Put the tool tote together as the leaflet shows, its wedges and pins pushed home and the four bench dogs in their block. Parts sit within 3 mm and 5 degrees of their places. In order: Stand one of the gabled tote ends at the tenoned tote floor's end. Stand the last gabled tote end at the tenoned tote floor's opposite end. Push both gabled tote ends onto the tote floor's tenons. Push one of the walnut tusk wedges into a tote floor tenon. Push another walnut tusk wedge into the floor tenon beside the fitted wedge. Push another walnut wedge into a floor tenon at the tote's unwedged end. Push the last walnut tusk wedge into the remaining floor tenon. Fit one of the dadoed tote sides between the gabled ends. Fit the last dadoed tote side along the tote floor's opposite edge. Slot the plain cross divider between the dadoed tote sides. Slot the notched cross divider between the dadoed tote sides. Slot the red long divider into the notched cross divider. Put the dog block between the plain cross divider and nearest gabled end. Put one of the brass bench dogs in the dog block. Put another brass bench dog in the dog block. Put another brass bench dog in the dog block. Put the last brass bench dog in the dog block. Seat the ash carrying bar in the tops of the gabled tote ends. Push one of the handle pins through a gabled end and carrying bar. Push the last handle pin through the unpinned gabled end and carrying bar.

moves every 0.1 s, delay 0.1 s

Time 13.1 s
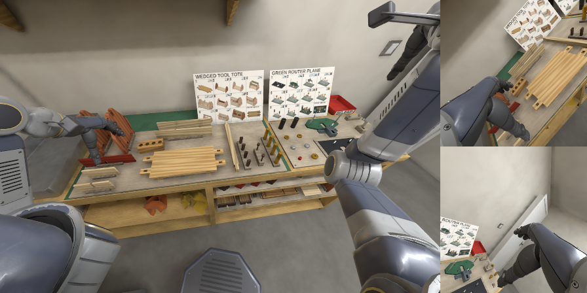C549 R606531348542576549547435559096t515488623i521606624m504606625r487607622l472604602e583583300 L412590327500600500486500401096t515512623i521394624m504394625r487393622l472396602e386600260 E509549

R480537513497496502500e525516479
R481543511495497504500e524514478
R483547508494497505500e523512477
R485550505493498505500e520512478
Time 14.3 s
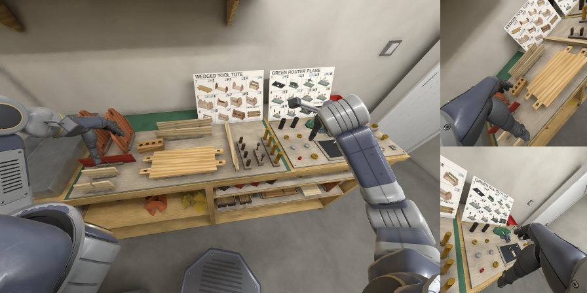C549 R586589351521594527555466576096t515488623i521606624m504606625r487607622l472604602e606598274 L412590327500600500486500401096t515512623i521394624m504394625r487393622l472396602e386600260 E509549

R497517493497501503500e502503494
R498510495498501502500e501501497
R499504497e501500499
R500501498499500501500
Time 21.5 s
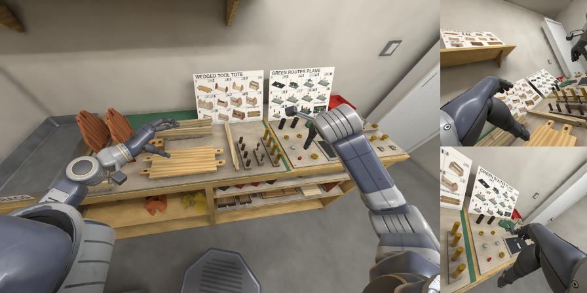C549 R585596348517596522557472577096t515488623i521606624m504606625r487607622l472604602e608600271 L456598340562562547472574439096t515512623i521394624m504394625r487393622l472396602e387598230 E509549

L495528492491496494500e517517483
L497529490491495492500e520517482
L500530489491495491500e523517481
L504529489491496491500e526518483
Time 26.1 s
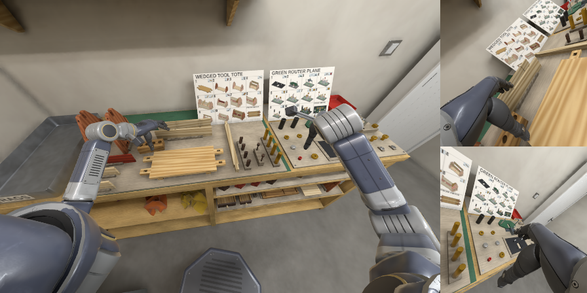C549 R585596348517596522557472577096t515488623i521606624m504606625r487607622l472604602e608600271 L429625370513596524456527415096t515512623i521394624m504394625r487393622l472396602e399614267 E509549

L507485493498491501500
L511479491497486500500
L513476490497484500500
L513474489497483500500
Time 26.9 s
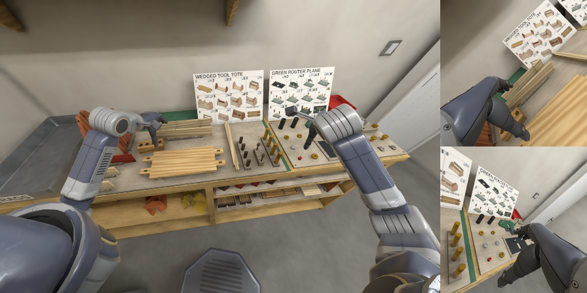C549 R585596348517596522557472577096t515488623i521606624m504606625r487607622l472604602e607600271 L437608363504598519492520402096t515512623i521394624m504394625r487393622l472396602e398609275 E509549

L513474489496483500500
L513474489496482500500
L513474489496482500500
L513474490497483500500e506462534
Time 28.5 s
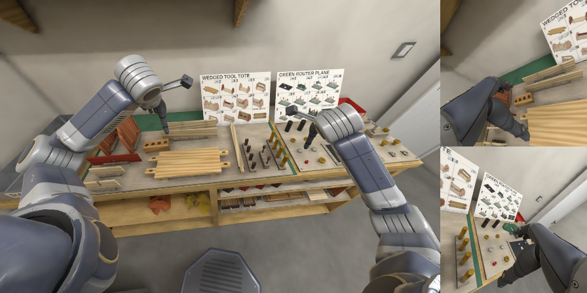C549 R584596349516596523557472577096t515488623i521606624m504606625r487607622l472604602e605600274 L448584355495600508544510411096t515512623i521394624m504394625r487393622l472396602e396574305 E509549

R494499502500500499500 B532542562
B530539558
B525532548
B517521533
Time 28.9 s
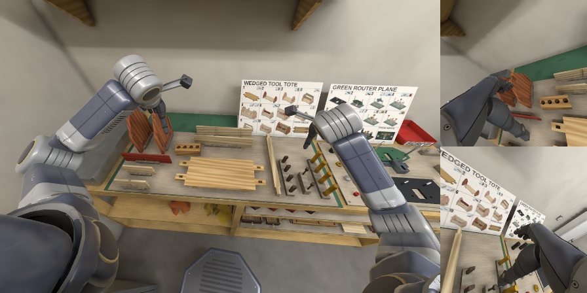C549 R585596347517596522557472577096t515488623i521606624m504606625r487607622l472604602e609599269 L448586354496600507545508411096t515512623i521394624m504394625r487393622l472396602e400574301 E509549

B507509515
hold
hold
hold
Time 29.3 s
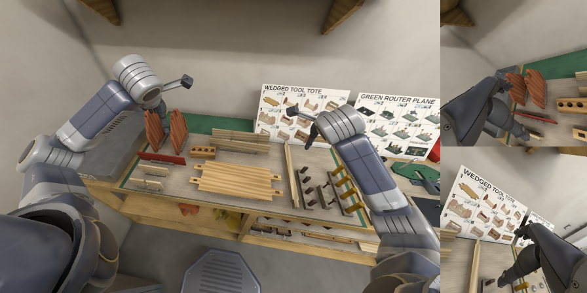C549 R586596347517596523557472577096t515488623i521606624m504606625r487607622l472604602e609600270 L449585353496600507544508411096t515512623i521394624m504394625r487393622l472396602e400574302 E509549

hold
hold
hold
hold
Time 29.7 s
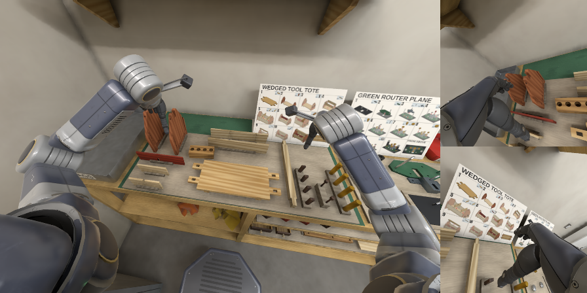C549 R585596348517596523557472577096t515488623i521606624m504606625r487607622l472604602e607600271 L448585354495600507545509411096t515512623i521394624m504394625r487393622l472396602e399574303 E509549

R502499497
hold
hold
Rt514509502i501506498m500502500
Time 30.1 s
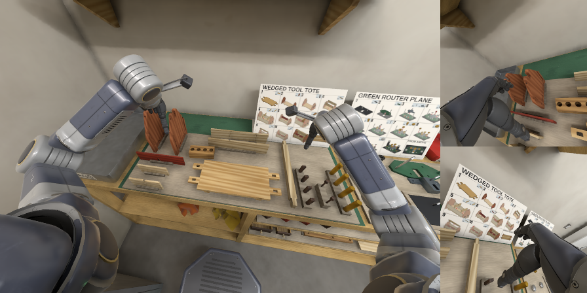C549 R585596348517596523557472577096t515488623i521606624m504606625r487607622l472604602e607600271 L448585354495600507545509411096t515512623i521394624m504394625r487393622l472396602e398574303 E509549

Rt545536498i502518491m500514497r499507498l499501499
Rt559566481i504527484m500523494r498516493l497504498
Rt542586461i505530477m500535485r496531482l493511492
Rt503582453i503520483m500529483r496525485l489519483
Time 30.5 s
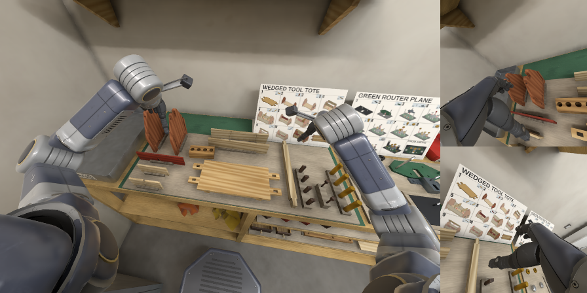C549 R585596348517596523557472577086t558519622i523621617m504620623r487614619l471604603e608600271 L448585354495600507545509411096t515512623i521394624m504394625r487393622l472396602e399574303 E509549

Rt481555467i502511489m501519487r497520484l492513488
Rt481525485i501505495m501510492
Rt489506499i501500500m500498502
Rt494494509i502489509m500459521r501480514l499495504
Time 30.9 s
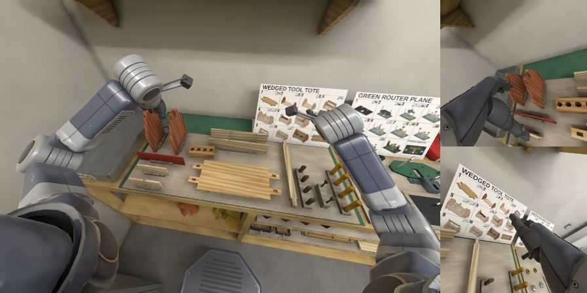C549 R585596348517596523557472577029t562601575i526640601m505650606r483642600l462619590e607600271 L448585354495600507545509411096t515512623i521394624m504394625r487393622l472396602e398574303 E509549

Rt490486515i502479516m500406507r504425518l505460515
Rt482481516i502474517m501399461r507397482l513425496
Rt480483511m501435438r506421445l516427462
Ri500489506r504466446l519463452
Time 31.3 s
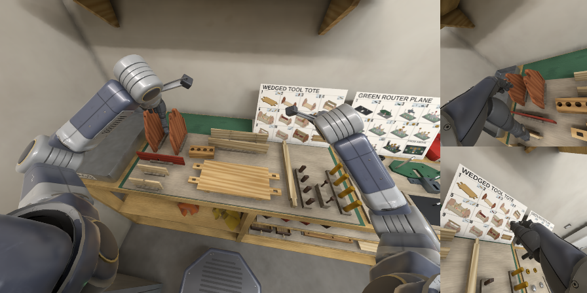C549 R585596348517596523557472577000t549589590i529621616m505559613r487570616l459574606e607600271 L448585354495600507545509411096t515512623i521394624m504394625r487393622l472396602e398574303 E509549

Rt492495501r501496474l508494470
Rt496498501m500500496r500500495l499500487
Rt499499501i500499500r500500498 L500500499t500497501i500503501m500503500r500503500l500502501
R501501498500496499500t500499500m500500499r500500498l500501496 L500501504501497499500t500489501i500511501m500512500r500512500l500509504e498496500
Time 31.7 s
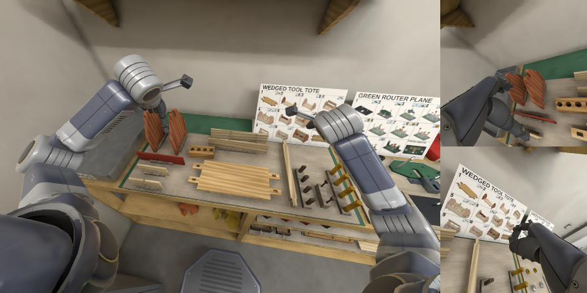C549 R585596348517596523557472577000t533579594i529610622m505540565r490536563l479537558e607600271 L448585354495600507545509411096t515512623i521394624m504394625r487393622l472396602e398574303 E509549

R502502496500491497500r500501496 L499503509503493497500t500488501i500511501m500512500r500512500e499490500
R503504494500487495500r500501497 L498504514505489496500t500488500i500512500m500512500r500512500l500505503e498489500
R504505493500484494500 L498505518506486495500t500489500i500511500m500512500r500512500l501507503e500489502
R504505493500483494500 L498506520506485494500t500488500i500511500m500512500r500512500l501514503e503489504
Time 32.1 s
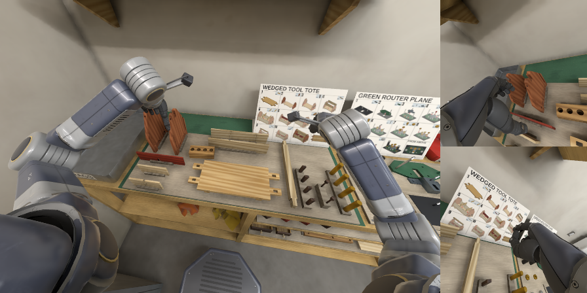C549 R586597347518595525546470583000t533578594i529610622m505540564r490537559l478538554e609601266 L448586358498599511553510416078t515500624i521407626m504406625r488406622l472404606e398571302 E509549

R504506494499482494500 L499507520506485494500t500487500i500511500m500512500r500512500l500518502e504490505
R505506494499482494500 L499507520506485494500t500488500i500511500m500511500r500511500e505489506
R505506493500483494500 L498506521506485494500t500497500i500502500m500501500r500505500l500503500e508491508
R504505493500483494500 L498506521506485494500t501484498i500508499m500504499r500504500l500501500e510497509
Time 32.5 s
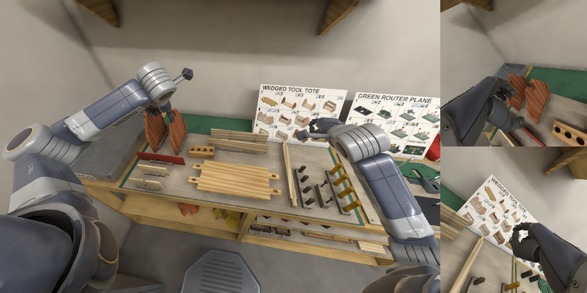C549 R588600345520594529519468593000t533578594i529610621m505540564r490537559l478538554e613605254 L447590368504598520572511432049t515485624i521421626m504421625r488421622l472422609e399567305 E509549

R504505493500483495500 L498506520506485494500t500498500i500503500m500503500e511503509
R505505493500482494500 L498507520506485495500t501489498i500509499m500506499
R505506493499482494500 L499507519506485495500t499505500i500499500m500502500
R505506493499483494500 L499507519506485494500
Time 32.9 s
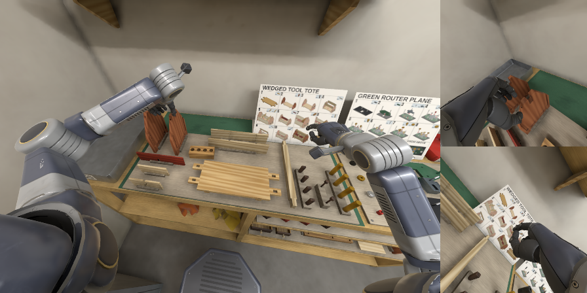C549 R590603342521592534491467594000t533578594i529610621m505540564r490537559l478538554e614607243 L446593378506595529587509451035t516477624i521427625m504426625r488425622l472423609e404567308 E509549

R505505494500483494500 L499506519506486494500t499506501
R504505494500482494500 L499505515505488496500
R504505493499482494500 L499503510504491497500
R505505492499483494500 L499501505
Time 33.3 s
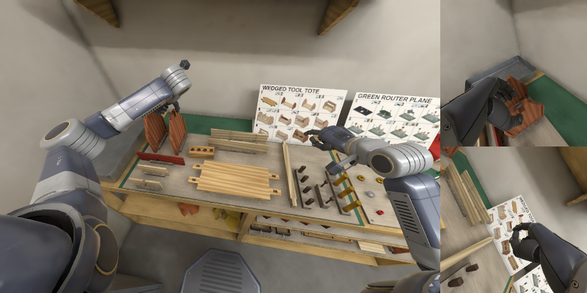C549 R592605340520590538464470588000t533578594i529610621m505540564r490537559l478538554e615605235 L446596387507592538596505471040t515481624i521426625m504426625r488425622l472423609e410570312 E509549

R505505493500483494500 L499500501501499500500
R504506493500482494500
R504506494500482494500
R505505494499483494500
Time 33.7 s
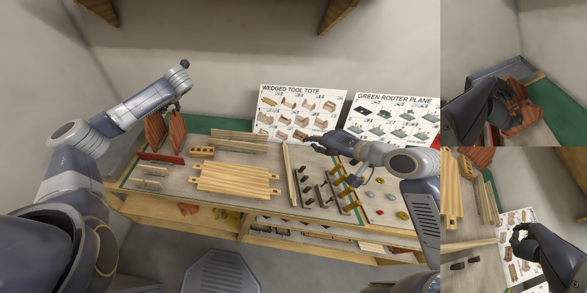C549 R594608337517589543439475575000t533578594i529610621m505540564r490537559l478538554e616604230 L446596389506591540597505475040t515481624i521425625m504426625r488425622l472423609e411571313 E509549

R505505493499483494500
R504505494500482494500e506493502
R505505494500482493500 Le499497500
R505506493499483493500
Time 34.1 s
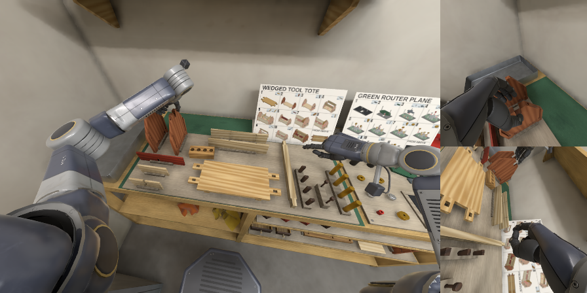C549 R596610335513588546419482557000t533578594i529610621m505540564r490537559l478538554e618601230 L446596389506591540597505475040t515481624i521425625m504426625r488425622l472423609e411571313 E509549

R504505493499483494500
R504505494499482494500
R505505494499482494500
R505506494500483494500
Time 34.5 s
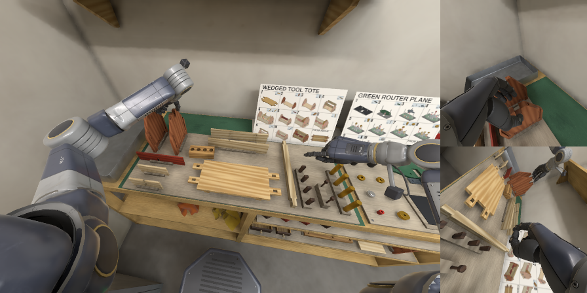C549 R598612333509587548406492533000t533578594i529610621m505540564r490537559l478538554e619598232 L446596389506591540597505475040t515481624i521425625m504426625r488425622l472423609e411570313 E509549

R504506494500483494500
R504505494499483493500
R505505494499483493500e506488510
R505505494499483494500e505489510
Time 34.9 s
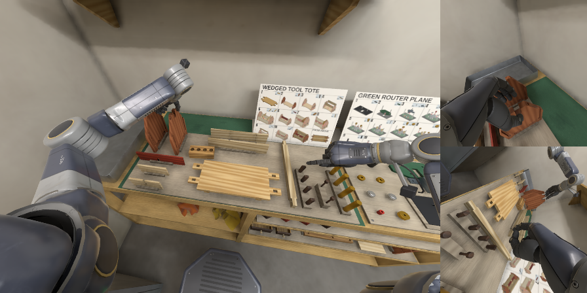C549 R600615331504587550400501507000t533578594i529610621m505540564r490537559l478538554e621596236 L446596389506591540597505475040t515481624i521425625m504426625r488425622l472423609e411570313 E509549

R504505494499483494500e504490511
R504505494499483494500e504490511
R504505494500483494500
R503504495500486495500
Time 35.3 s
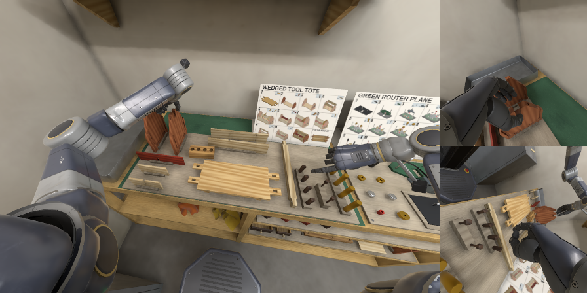C549 R602618328499587549402510481000t533578594i529610621m505540564r490537559l478538554e623591240 L446596389506591540597505475040t515481624i521425625m504426625r488425622l472423609e411570313 E509549

R502502496499490496500
R501501497
R500500498500499499500
hold
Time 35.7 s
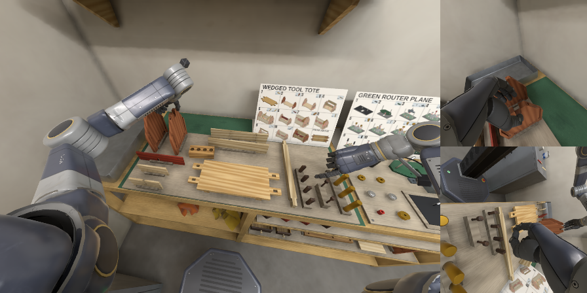C549 R603619327497587549407515466000t533578594i529610621m505540564r490537559l478538554e623589242 L446596389506591540597505475040t515481624i521425625m504426625r488425622l472423609e411570313 E509549

hold
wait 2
R499500500
R498500500 L499499499
hold
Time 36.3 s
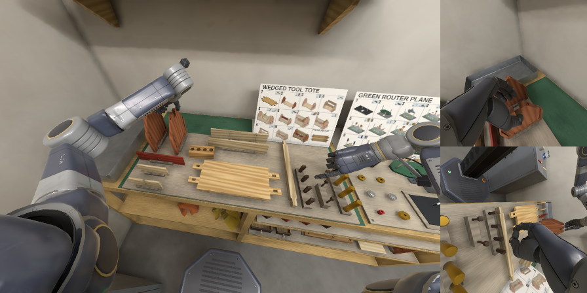C549 R603619327497587549407516466000t533578594i529610621m505540564r490537559l478538554e623589242 L446596389506591540597505475040t515481624i521425625m504426625r488425622l472423609e411570313 E509549

hold
hold
L499509499
L499520499
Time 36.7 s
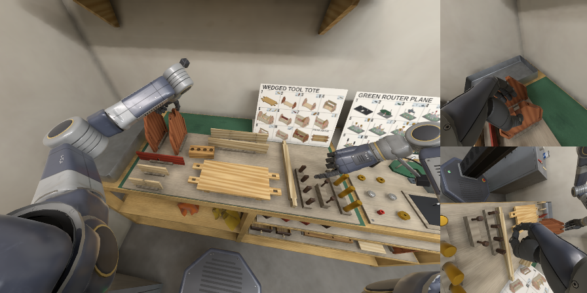C549 R603619327497587549407516466000t533578594i529610621m505540564r490537559l478538554e623589242 L446596389506591540597505475040t515481624i521425625m504426625r488425622l472423609e411569313 E509549

L499526499
L498527499e499512497
L499524498
L499519498
